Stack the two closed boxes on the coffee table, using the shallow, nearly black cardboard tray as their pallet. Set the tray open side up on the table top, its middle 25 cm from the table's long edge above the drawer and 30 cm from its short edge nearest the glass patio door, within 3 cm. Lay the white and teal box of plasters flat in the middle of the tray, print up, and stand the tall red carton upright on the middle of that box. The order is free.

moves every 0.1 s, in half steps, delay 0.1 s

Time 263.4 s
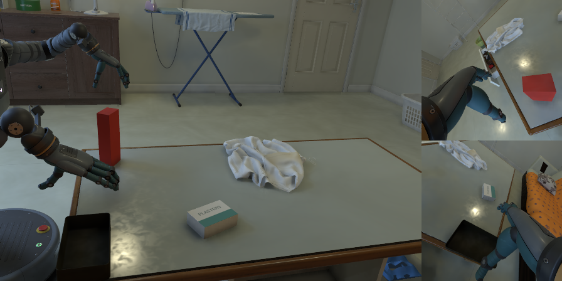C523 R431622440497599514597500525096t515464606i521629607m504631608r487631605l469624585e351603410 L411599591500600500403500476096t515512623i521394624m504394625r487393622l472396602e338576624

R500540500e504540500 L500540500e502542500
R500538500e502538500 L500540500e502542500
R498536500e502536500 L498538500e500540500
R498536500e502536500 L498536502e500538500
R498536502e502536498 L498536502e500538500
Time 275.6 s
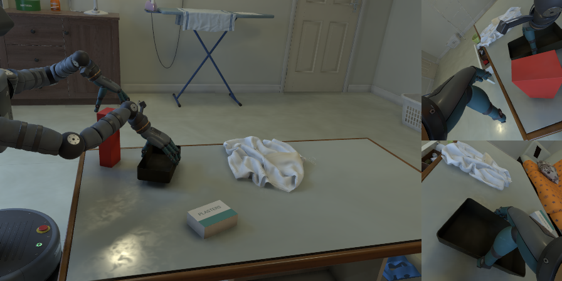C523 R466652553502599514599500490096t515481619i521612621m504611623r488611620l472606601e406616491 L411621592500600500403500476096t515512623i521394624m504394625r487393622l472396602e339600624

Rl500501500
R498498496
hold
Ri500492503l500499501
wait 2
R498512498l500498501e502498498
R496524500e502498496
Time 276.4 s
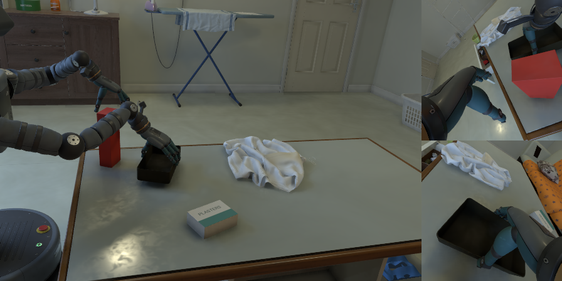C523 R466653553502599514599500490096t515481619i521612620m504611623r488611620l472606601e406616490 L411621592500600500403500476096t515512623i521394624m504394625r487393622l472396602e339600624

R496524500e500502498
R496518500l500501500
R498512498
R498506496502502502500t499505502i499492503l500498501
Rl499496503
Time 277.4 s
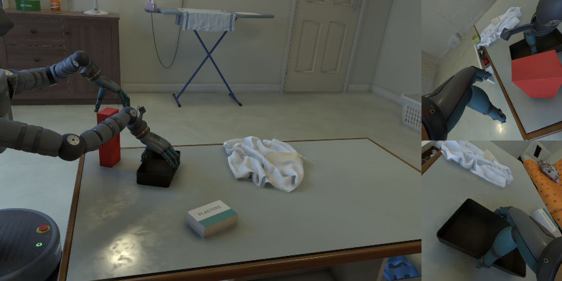C523 R465657553502599514599500490096t516479619i522614620m505612622r488612619l473607600e406617490 L411621592500600500403500476096t515512623i521394624m504394625r487393622l472396602e339600624

R498496496t499498499i500501499m500502499r500502499l500501499
R498496498t498498498i500501498m500502498r500502498
R498492498t503494496i500506496m500507495r500507495l499508494
R498480498t499489492i500511492m500512491r500510493l497518483
R500466496500498500500t500488489i500513489m500514489r500512490l496519481
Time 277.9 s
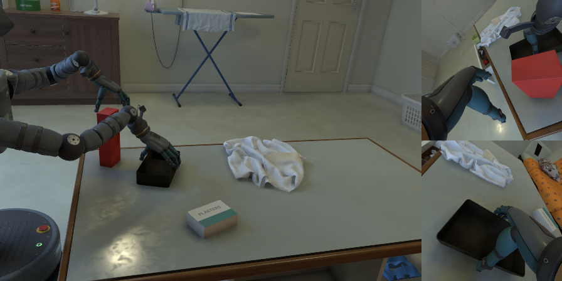C523 R465655553501599514599501489096t517471614i522620615m505620617r488619614l472615595e407616489 L411621592500600500403500476096t515512623i521394624m504394625r487393622l472396602e339600624

R507448486492494498500t499492493m500511492r500508493l497511488
R515440473484490495500t500497496r500508493l499504495
R528450453478484493500
R539466438474482493500
R544482430472480493500
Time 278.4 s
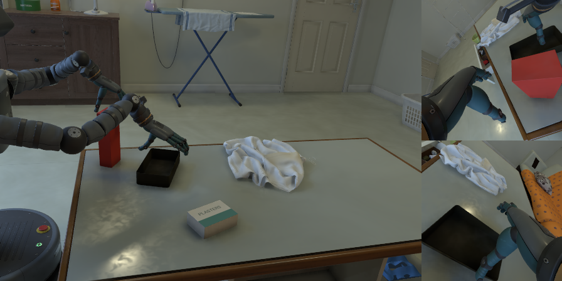C523 R472643543505600498600495501096t515464606i522629607m505631609r488631604l470624585e410608486 L411621592500600500403500476096t515512623i521394624m504394625r487393622l472396602e339600624

R544494430470480491500
R542498430470480491500
R539498434472480491500e509488470
R539500436472480493500
R539502436472482493500
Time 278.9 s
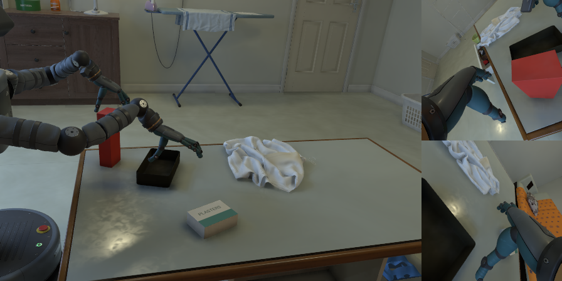C523 R484642523515595473597491523096t515464606i522629607m505631609r488631604l470624585e412606476 L411621592500600500403500476096t515512623i521394624m504394625r487393622l472396602e339600624

R537502436472482491500
R537500434470480491500
R539500434470480491500
R541500432472480491500
R540502430472480493500
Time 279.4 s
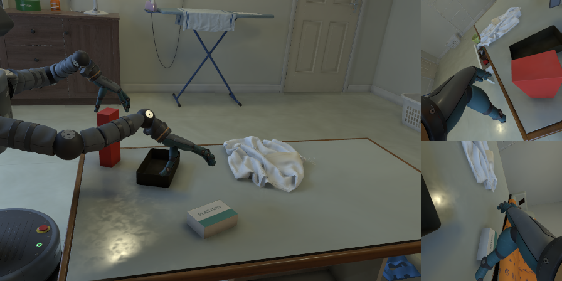C523 R496642504530582452590492543096t515464606i522629607m505631609r488631604l470624585e413605468 L411621592500600500403500476096t515512623i521394624m504394625r487393622l472396602e339600624

R540502428472480493500
R542502428474482491500
R539502432476484491500
R531506443482488495500
R524510457486490495500
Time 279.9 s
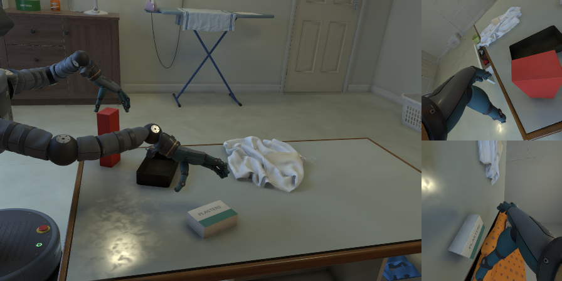C523 R508642485544567440581499558096t515464606i522629607m505631609r488631604l470624585e413605461 L411621592500600500403500476096t515512623i521394624m504394625r487393622l472396602e339600624

R513520473
R505528486498498498500
R500520496
R498506500500500500500
hold
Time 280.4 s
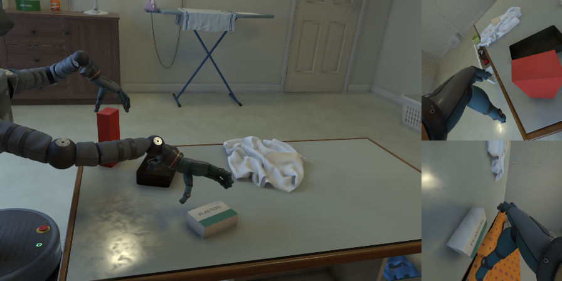C523 R510647481546564439580500560096t515464606i522629607m505631609r488631604l470624585e412607461 L411621592500600500403500476096t515512623i521394624m504394625r487393622l472396602e339600624

hold
hold
hold
Re502492504
hold
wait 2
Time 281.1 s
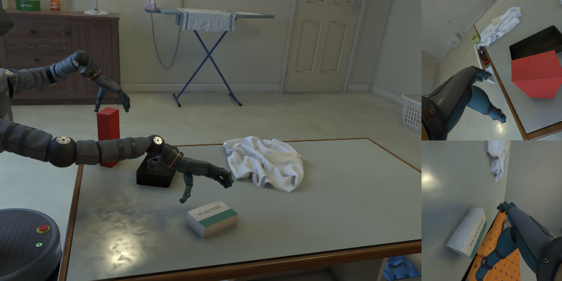C523 R510647481546564439580500560096t515464606i522629607m505631609r488631604l470624585e412606461 L411621592500600500403500476096t515512623i521394624m504394625r487393622l472396602e338600624

R496520500t500501501i499500501m499498501r500497503l500499501
R494542502t500504503i499498502m499497501
R494544504t500501501i500500501m500498501
R496534502500498500500t500503502i500498501m500498500
R498528500t500505504i500497502m500498501
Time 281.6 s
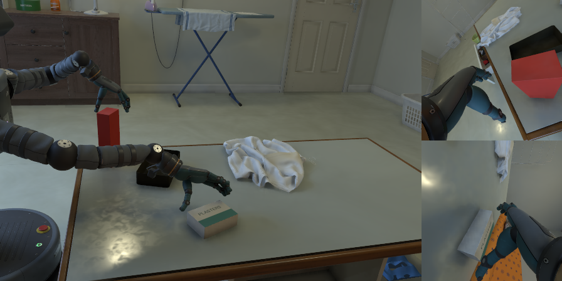C523 R510656482546564439579500561096t515466608i521629608m504628610r488628607l470621588e412610463 L411621592500600500403500476096t515512623i521394624m504394625r487393622l472396602e338600624

R498524498t500499499i500499500m500501500
R496514500t500501500i500499501m500500501
R496504498t500498499
Rt500501501
Rt500504504i500498501m500499500
Rt500507505i500496502m500498501
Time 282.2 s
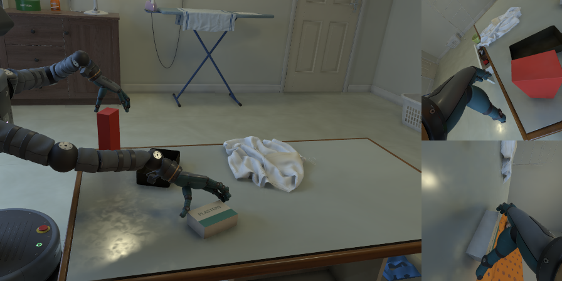C523 R509659482547564439579500561096t515468610i521626610m504627611r488628607l470621588e411612465 L411621592500600500403500476096t515512623i521394624m504394625r487393622l472396602e338600624

Rt500498499i500501500m500501500
Rt501496497m500501500
Rt501494496
R498498498t501498499
hold
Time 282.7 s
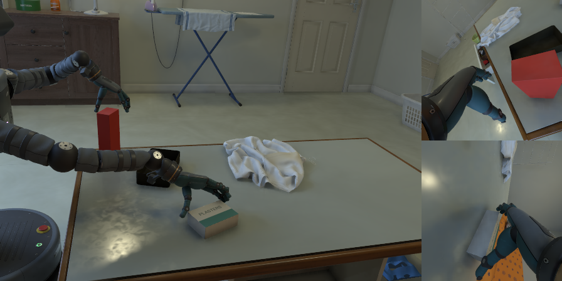C523 R509659482547564439579500561096t515466609i521627610m504627611r488628607l470622588e411612465 L411621592500600500403500476096t515512623i521394624m504394625r487393622l472396602e338600624

Rt500501500
hold
Rt499507505i500494505m500494505r500494505l501494506
Rt500511509i500488509m500489509r500488509l502489510
Rt500510508i500487509m500488509r500487509l501488510
Rt500508505i500496503m500487508r500487508l500493506
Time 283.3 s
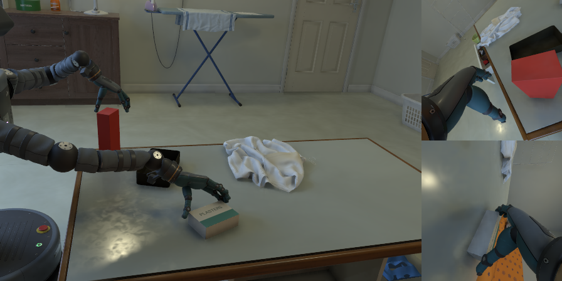C523 R510659482547564439579500561096t515474615i521620616m504618619r488618615l473609599e411612465 L411621592500600500403500476096t515512623i521394624m504394625r487393622l472396602e338600624

R498502498t501499500i500497501m500500499r500495503l499501499
Rt501499499i500496502m500501498
Rt501503501i500494503m501500498
Rt501506502m500497500
Rt500507503i500492504m500493503r500499501l500499501
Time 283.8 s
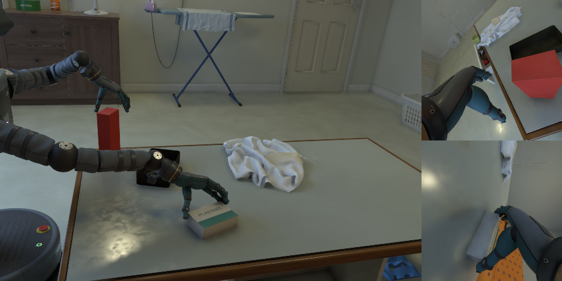C523 R510659482547564439579500561096t515477617i521616618m504616619r488612618l472610598e411612465 L411621592500600500403500476096t515512623i521394624m504394625r487393622l472396602e338600624

Rt500508503i500490505m500493504r500495503l500495504
Ri500489505
Rt500507503m500494503r500495502l500496503
Rt499508503i501490504l500497502
R490500499t500508503
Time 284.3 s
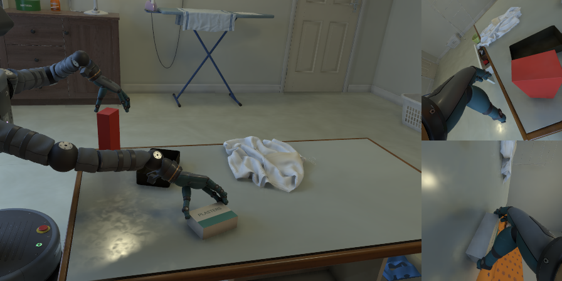C523 R510659482547564440579500561096t514480618i521615620m504613622r488607621l472605602e411612465 L411621592500600500403500476096t515512623i521394624m504394625r487393622l472396602e339600624

R478500503
R466502508
R455502512
R451502514
R451502512t503506502i499489504m500493502
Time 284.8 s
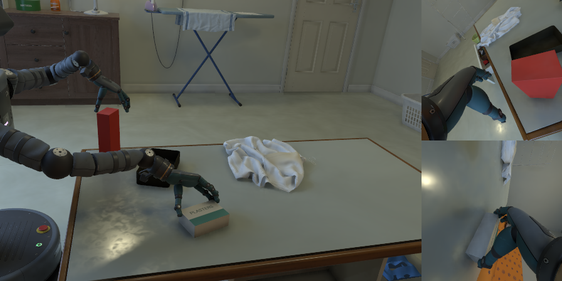C523 R501659485547564439579500561096t513481619i521615620m504614622r488606621l472603603e409614456 L411621592500600500403500476096t515512623i521394624m504394625r487393622l472396602e339600624

R457502512
R463502510
R474502507
R486500501
hold
